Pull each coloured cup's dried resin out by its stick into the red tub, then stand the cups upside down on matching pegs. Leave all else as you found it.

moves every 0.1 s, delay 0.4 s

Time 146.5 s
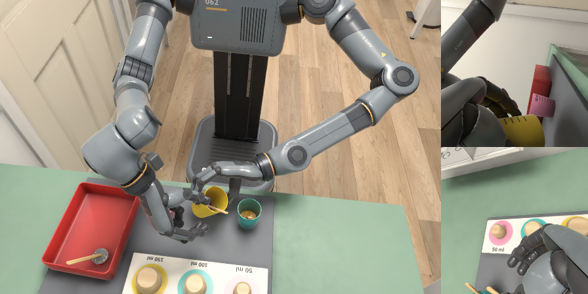C553 R496653323579554528487560421035t517521623i526572625m506572625r487540567e449644414 L499670338446556437582551474044t517485623i526426625m506424624r485426621e616645411

R504502501500498500500t500505500i500495500m500495500
R509504502501496500500m500495500
R515507504501494500500t500504500i500495500m500495500
R518510506501493500500t500503500i500495500m500495500 L500500500
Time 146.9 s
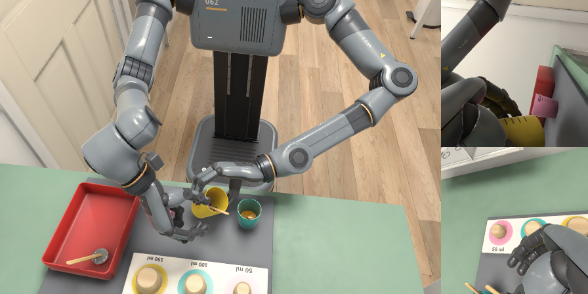C553 R496653323579554528487560421035t517521623i526572625m506572625r487540567e449644414 L499669338444555438581552474043t517485624i526427625m506424625r485426621e616646412

R518511506501493500500t500503500i500495500m500495500
R515509506501494500500t500503500i500495500m500495500
R510506504500496500500t500504500i500495500m500495500
R504503502t500504500i500495500m500495500
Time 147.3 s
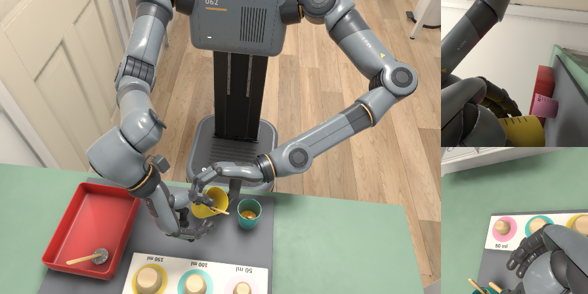C553 R499655324577554533491561421025t517526623i525567625m506567625r487540567e451644414 L499669338444555438581552474044t517486624i526427625m506424625r485426621e616646412

Rt500504500i500495500m500495500
Rt500504500i500495500m500495500
Rt500504500i500495500m500494500
Rt500504500i499494500
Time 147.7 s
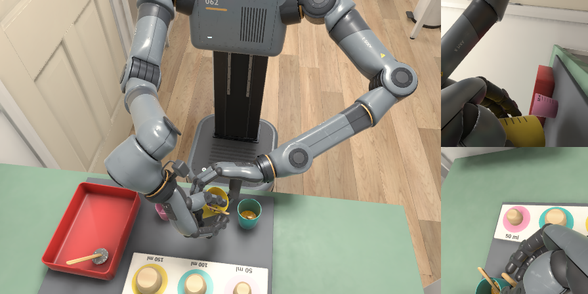C553 R505659327574554540498562421016t517529623i525562625m506561625r487540567e454644413 L499670338444555438581552474044t517486624i526427625m506424625r485426621e616646411

Rt500504500
R500499500t500504500m500499499
R501498500t500507498i500495498m500495498
R502496500t502521491i499487494m500488493r500500498e496495499 L500500500501500500500
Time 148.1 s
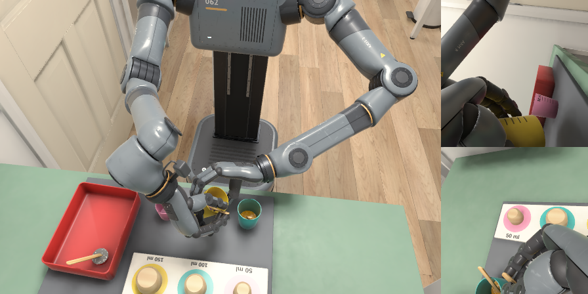C553 R506659327574554540498561421004t517534623i524555625m506555625r487540567e454644413 L499670338444555438581552474044t517486624i526427625m506424625r485426621e616646411

R503495499t505533482i498480490m500482489r500500497e495493498
R503493499t505529486i499483492m500484491e496492497
R506490498t506532483i499482491m500483490r500500497 Lt507455485i498525492m500513496r500505499
R509484497t507535481i498480490m500481489r500500497
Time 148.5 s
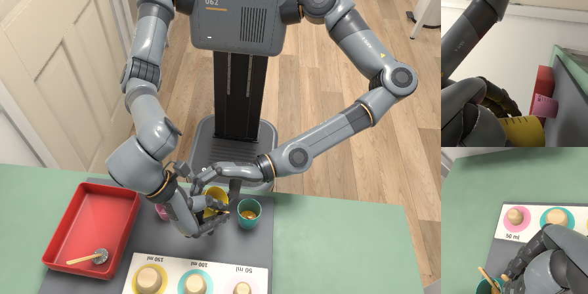C553 R506659327574554540498561421000t517537624i524553625m506553625r487540567e454644413 L499669338444555438581552474044t517486624i526427625m506424625r485426620e616646412

R513478496t507536479i498479489m500481488
R516472494t506531484i499482491m500484490r500500497
R517470494t505525488i499485493m500486492e509470490
R515473494r500500497e508471493
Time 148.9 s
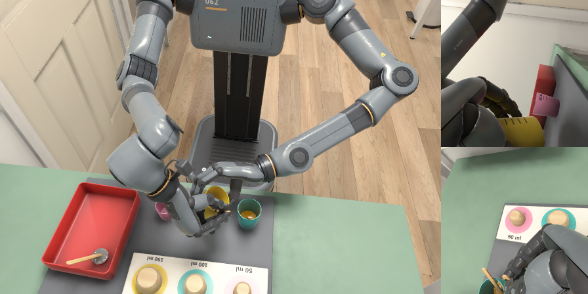C553 R507658327574554540498562421000t516539623i524551624m506552625r487540564e453641412 L499669338445555437581552474044t515486624i526427625m506424625r485426620e616645411

R508482496t505528486i499483492m500485491r500501497e507482496
R505492499t505526488i499484493m500486492e504492498
hold
R500499500r500501499
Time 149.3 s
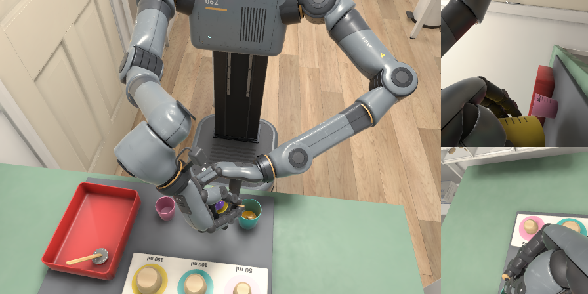C553 R513647324574554540499561421000t516539623i524551625m506551625r487541560e457632409 L499670338444555438581552474044t517486624i526427625m506425624r485426620e616646411

hold
hold
R496497500499502500500 L496502503498500496500
R489494500497504500500 L492506506496499491500
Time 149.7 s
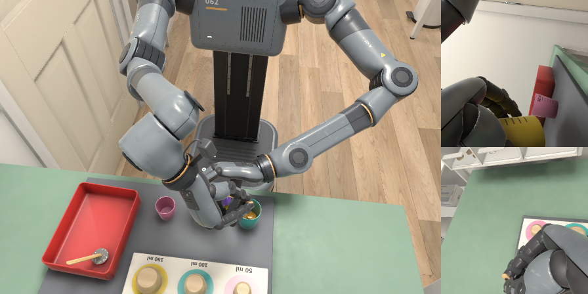C553 R517641323574554540498561421000t517539623i524552625m506551625r487542557e459626408 L499670338444555438581552474044t517486624i526427625m506425624r485426620e616645411

R472490501494509499500 L489508508493499485500
R455487501491513498500 L489510507491499480500
R443490501490514497500t505528486i499483491m500485491r500501500 L495509503491500477500
R438495501491512497500t506531484i498481490m500484490 L504508497492501477500
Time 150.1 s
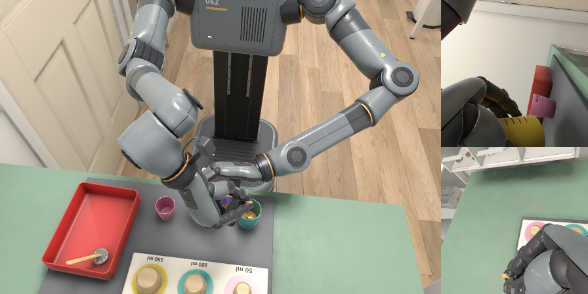C553 R516640323574554539498561421000t517539623i524552625m506551625r486542556e458627408 L498670338446556438582550474044t517486624i526427625m506425624r485426620e616645411

R438500501492511498500t507534481i498479489m500482488 L510507494493501481500
R439503501492511498500m500482489 L511506494495501486500
R439507502492511497500t505527487i499483492m500486492 L507505496498501492500
R439510503492510497500 L502503499
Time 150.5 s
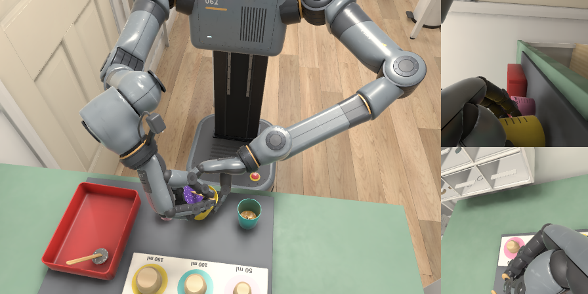C553 R496636322581556516483550415000t517539623i524551625m506551625r486543556e443638413 L495674340465561429594518470044t517486624i526427625m506425624r485426620e613632404

R440514503492510497500t506531484i498480490m500484490 L499503500
R441518503491511497500t506534481i498478489m500482488
R444524504490513496500t507536480m500481488
R449530504489513495500i498477488
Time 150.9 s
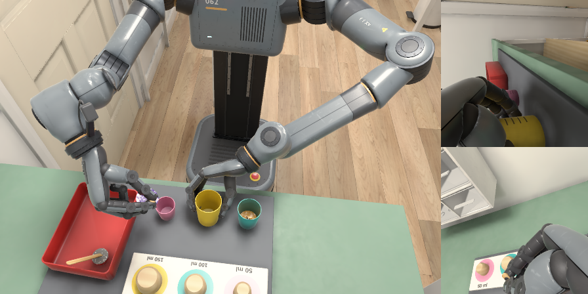C553 R469638322584553496470540413000t517539623i524552625m506551625r486543556e430647423 L499677338475562426595500468044t517486624i526427625m506425624r485426620e609617400

R463536504489512495500
R478537503491510496500
R491530501495506498500
R498519500
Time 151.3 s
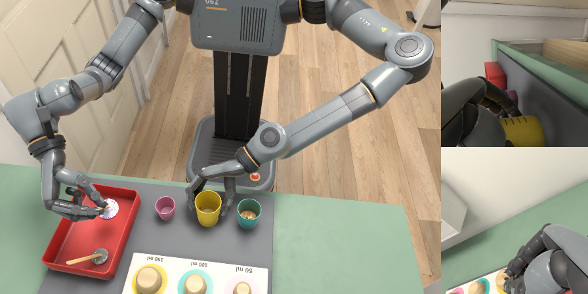C553 R444646323584547474457530415000t517540622i524552625m506551624r486543556e422657435 L499677338475562426595500468044t516486624i526427625m506425624r485426620e609617400

R500509500500501500500
R500504500t506530484i498481490m500485490
Rt505525488i499483492m500487492
hold
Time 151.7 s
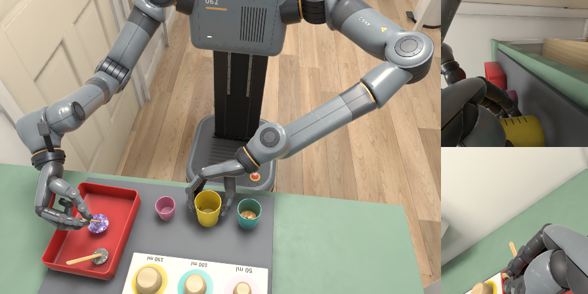C553 R436659323582539459448523417000t517540623i524552625m506551624r486543556e423668446 L499677338475562426595500468044t516486624i526427625m506425624r485426620e609617400

Rt504520492i499487495m500490495 Lt505465491i499519495m500510497r500504500
Rt501507498i500496499m500497499 Lt502488499i500506499m500503499r500501500
R500501500t500499500i500500499m500501500 L500502501t500501500i500499500m500499500r500499500
Ri500501500 Lt500501500i500499500m500499500
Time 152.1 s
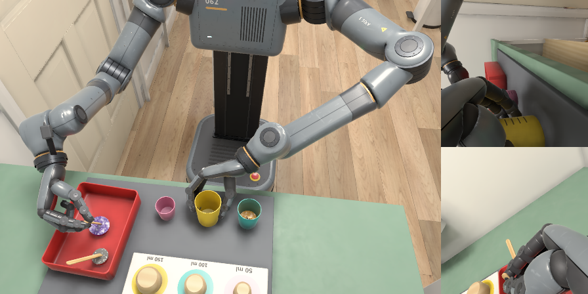C553 R435661323582539459448523418000t517539623i524552625m506551624r486543556e424669447 L499677338475562426595500468044t516486624i526427625m506425624r485426620e609617400

Rt500499499i500502499m500502499 L500502500t500501500i500498500m500498500r500498500
Rt500499500i500502500 Lt501501500i500498500m500498500r500498500
Rt500495500i501507500m500507500r500499502 L500500500t501504499i501494500m500495500r499494500
R499497501t500488501i501513500m500513500r500499505 L501498503t501507499i501490500m500490500r499489500
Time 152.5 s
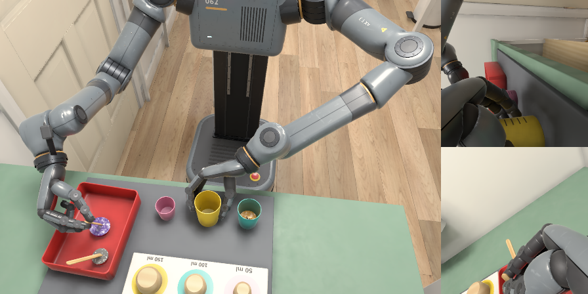C553 R435661323582540459448523418000t517537623i524553625m506552625r486543556e424669447 L499677338475562426595500468048t516489624i526426625m506423624r485425621e609617400

R498492501t500484501i502516500m500517500r500499505 L503494506t500510500i501486500m500486500r499485500
R494479503t500489500r500499505 L507487515t500507500m500490500r499490500
R492468506501499500500t500495500r500499505 L513480524t500503501m500496500
R501463507504498501500r500499504e487482491 L527477526499500501500
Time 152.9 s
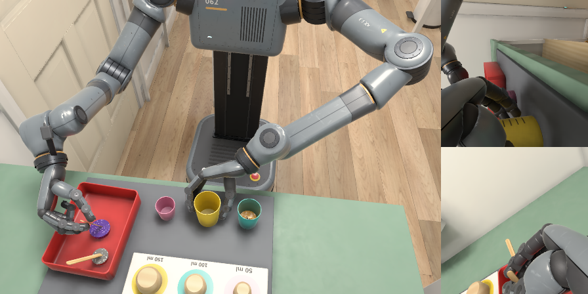C553 R435661323582540459448523418004t517535623i524556625m506555624r486543557e424669447 L499678338475562426595500468052t517490624i526423625m506421624r485422621e609617400

R517464505507496501500r500499503 L541480523498500501500t500499500
R537475501509495502500 L551488513497500501500
R553488498510495502500 L553497502497500501500
R561498496509495502500 L540504494498500501500
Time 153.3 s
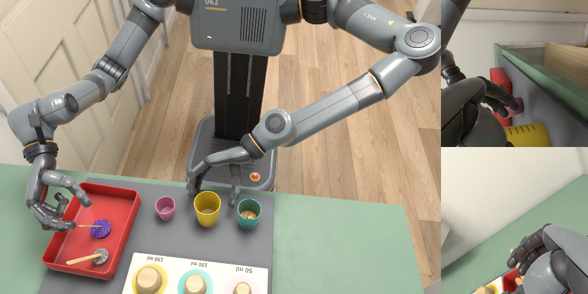C553 R433651325582540460448524418034t517521623i526572625m506572624r487541564e421667446 L503671346475562426595500468074t517499624i528409625m506408625r483409621e613613403

R561503496507496501500 L523507491
R560506496506496501500 L510505493499500500500
R560508496506496501500
R561507496506496501500
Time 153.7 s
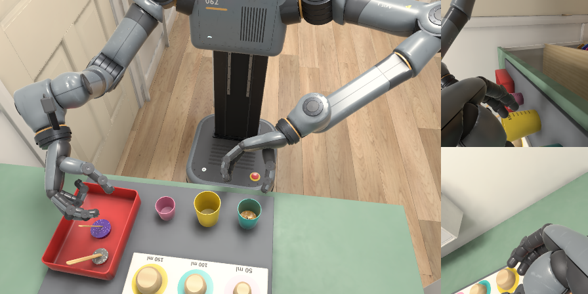C553 R447643326584546470453532418034t517521624i526572625m506572624r487540566e421660439 L521667350474558423595500468073t517498623i528409625m506408625r483409621e629610419

R562508496506497501500
R561509495507497501500
R560509495507496501500
R557509496508495502500
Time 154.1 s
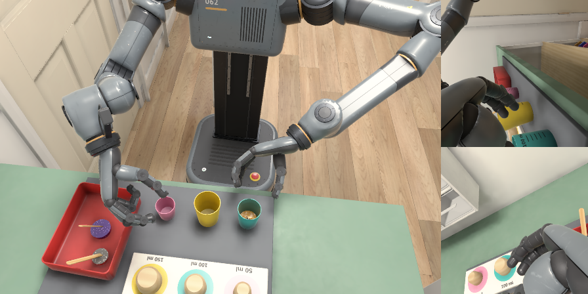C553 R473645324584550480457540419034t517521624i526572625m506572624r487540566e429659431 L528669348474557422595500468073t517498623i528409625m506408625r483409621e632612422

R551508496509495502500e527481480
R534505497508496501500
R516502499505497501500
R504501500
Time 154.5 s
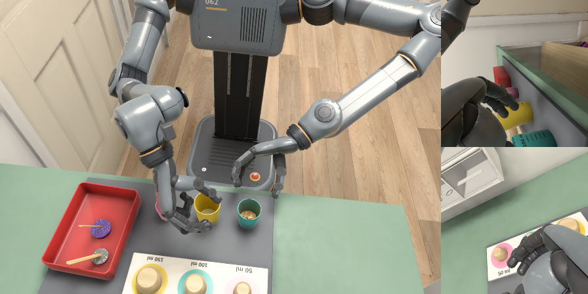C553 R503649323584553491461548421034t517521624i526572625m506572624r487540566e441656423 L528669348474557422595500468073t517498623i528409625m506408625r483409621e632612422

hold
R500500500
hold
L500501500t500496500i500502500m500503500r500503500
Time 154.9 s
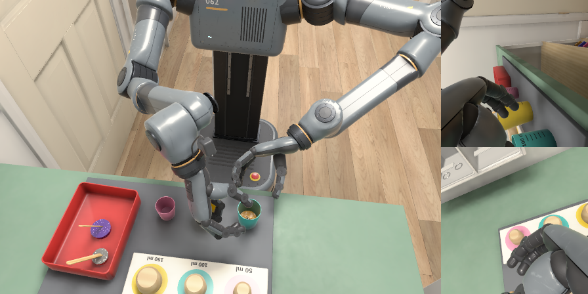C553 R516651322583555502465555424034t517521624i526572625m506572624r487540566e450650416 L528669348474557422595500468073t517498623i528409625m506408625r483409621e632612422

L498503496t500494500i500505500m500505500r500505500
L496506491t500494500m500505500
L494511485t500495500i500505500m500505500r500505500
L493515480t500495500i500505500m500505500r500505500
L493516478t500495500i500505500m500505500r500505500
L493515480t500496500i500505500m500505500r500505500
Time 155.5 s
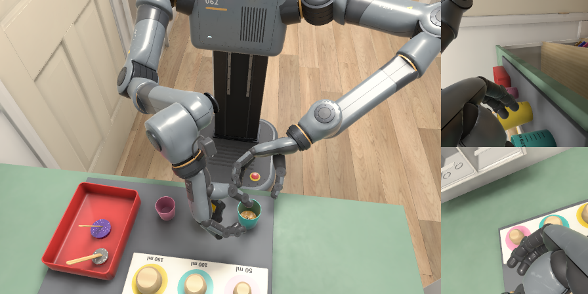C553 R516652322583555501465555424034t517521624i526572625m506572624r487540566e450650416 L528669348474557422595500468070t517496623i527410625m506410625r484410621e632612422

L495510487t500496500i500505500m500505500r500505500
L497505493t500496500i500505500m500505500r500505500
L499502497t500496500i500505500m500505500r500505500
Lt500496500i500505500m500505500r500505500
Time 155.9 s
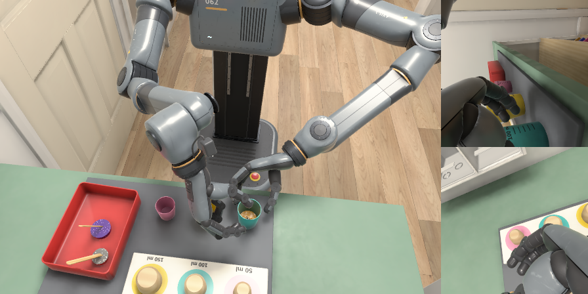C553 R516652322583555501465555424034t517521624i526572625m506572624r487540566e450650416 L525675339474558423595500468056t517489623i527418625m506417625r484417621e627617416

L500499500t500501500i500505500m500500499r500505500
L500496500500500501500i499505500m500499500r500502500
L501489500503501505500t500491499i500504499m500503499
L501484500506501511500t502473495i499511498m500508499r500502500
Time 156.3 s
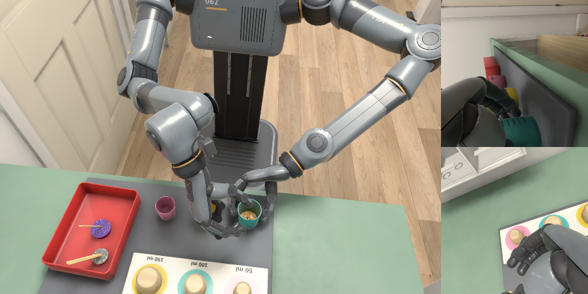C553 R516652322583555501465555424034t517521624i526572625m506572624r487540566e450650416 L523678335474557423595500468046t517485623i526423625m506423625r485423621e625620413

L501484499509502517500t504459488i499519495m500512497r500505499
R501500500 L502487499511503521500t504458485i498522493m500513496r501507498
L502490498512504521500t504459485i498525492m500516496
L502494498511504519500
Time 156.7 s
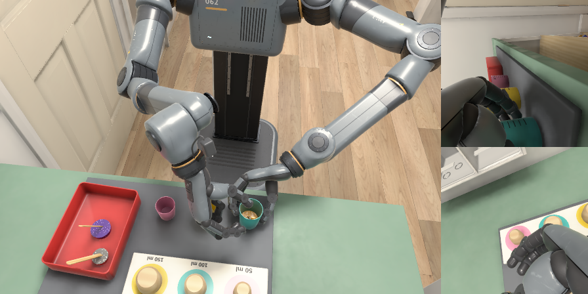C553 R516652322583555501465555424034t517521624i526572625m506572624r487540566e450650416 L523677335473557423595502468045t517487624i526428625m506423624r485426621e625620413

L501497499507503512500
L500499500503502506500
hold
hold
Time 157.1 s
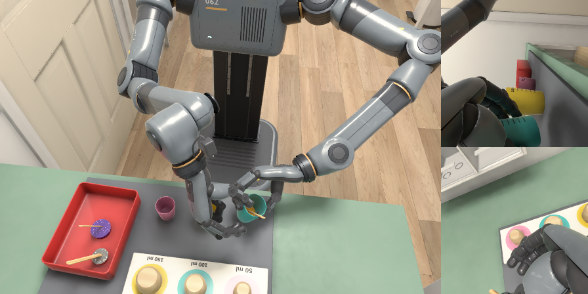C553 R516652322583555501465555424034t517521624i526572625m506572624r487540566e451650416 L523671335452558434588535467038t517480623i526427625m506425624r485427621e628627417

R504502500501499500500t500503500i500497500m500498500
R509505501501498500500t500505500i499494500m500495500
R515508501500497501500t500505500
R519511501500497501500t500504500i499494500m500495500
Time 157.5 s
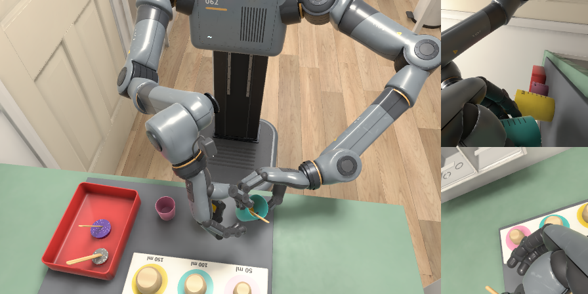C553 R516652322583555501465555424034t517521624i526572625m506572624r487540566e451650416 L523670335443556440582547466039t517482624i526428625m506425625r485427621e627630417

R519511501500497501500t500504500i499494500m500495500e505496497
R516509501500498501500t500504500i499494500m500495500e499493497
R509506501500499501500t500504500i499494500m500495500e498495498
R504503501t500504500i499494500m500495500
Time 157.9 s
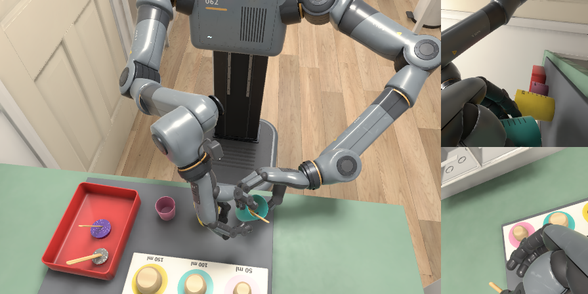C553 R519654322583556504467556424026t517525624i525567625m506568624r487540566e453649416 L523670335443556440582547466039t517482624i526428625m506425625r485427621e627630417

Rt500504500i499494500m500495500
Rt500504500i499493499m500495500
Rt500504500m500495500
Rt500505500m500495500
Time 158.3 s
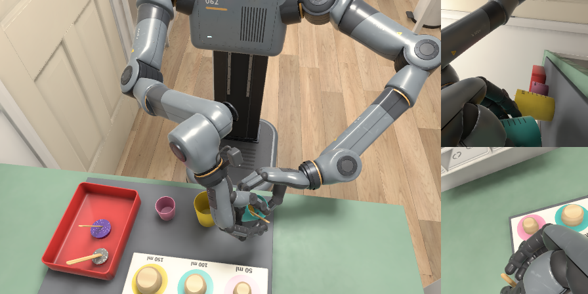C553 R526658323582557507468555423016t517529624i525561625m506563624r487540566e454647415 L523670335443556440582547466039t517482624i526428625m506425625r485427621e627630417

Rt500505500i500499500m500495500
R501499500t500505500
R502497500t501508497i500495498m500497498
R502496499t503522490i499487494m500490493r500500498
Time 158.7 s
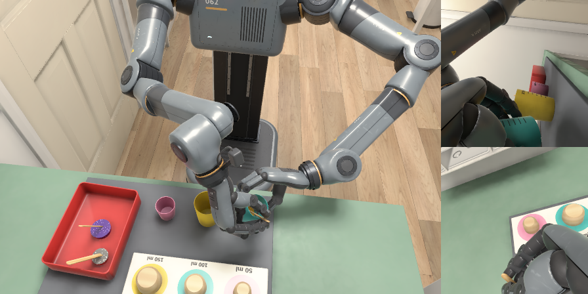C553 R526658323582557507468555423005t517534624i524554625m506557625r487540566e454647415 L523670335443556440582547466039t517482624i526428625m506425625r485427621e627630417

R502494499t505535481i498480490m500483489r500500497 L500500500
R503492498t506537478i498479489m500482488
R506487497m500482489r500500497
R509480496t508536479r500500497e503483493
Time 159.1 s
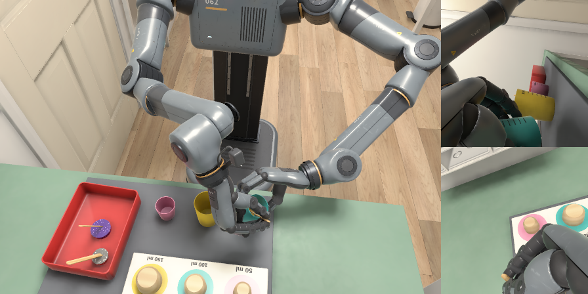C553 R527658323582557507468555423000t517537624i524553625m506553625r487540566e454647415 L523670335443556440582547466039t517482624i526428625m506425625r485427620e627630417

R511475495i498479489m500481489e503474490
R512471493r500500497e508472490
R511475494e510477492
R508484496e507484495
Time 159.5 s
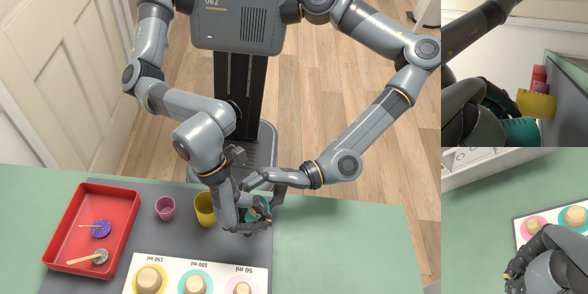C553 R528654322582557507468555423000t515540622i524552624m506553624r487540563e455645413 L523670335443556440582547466039t516482624i526428625m506425625r485427620e627629417

R504492498r500501498e502491498
hold
Lt504457484i498523493m500515495r500505500
Rr500501499
